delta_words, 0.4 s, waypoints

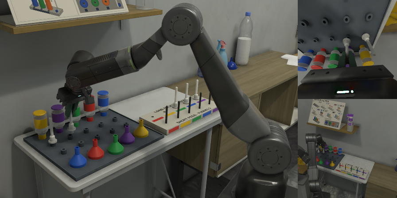R -274 529 1105, -30 91 30, -71 0 -71, 9. Base. Camera 641, 1 39 92, 100 -2 0

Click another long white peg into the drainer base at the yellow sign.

R right 134 up 20 away 81 tipaway 0 close 9 B500500500
